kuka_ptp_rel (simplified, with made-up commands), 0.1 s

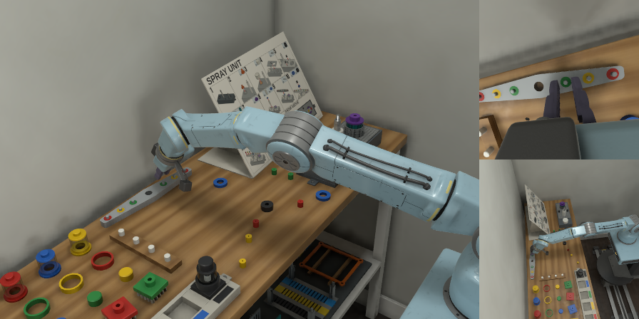R joints -13 72 -24 40 11 46 -10, 870 71 54, 53 -4 -85, -6 -100 0, 18. Torso joints 481. Base. Camera -19 835 807, 53 -66 -53, -79 -61 -4

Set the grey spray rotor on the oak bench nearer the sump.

PTP_REL {A1 0.15, A2 0.44, A3 0.21, A4 0.08, A5 0.20, A6 -0.65, A7 0.05}
